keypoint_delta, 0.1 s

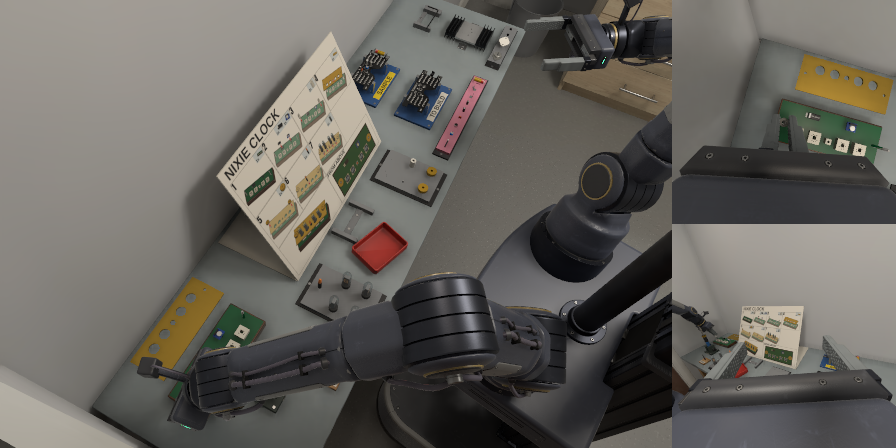R 432 648 813, -100 7 -6, -6 5 100, 110. L -202 883 196, -41 90 12, 28 0 96, 11. Camera 1759, 5 86 52, 100 -5 0

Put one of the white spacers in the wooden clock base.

R500500500500500500500500500 L499506501498499489504499511
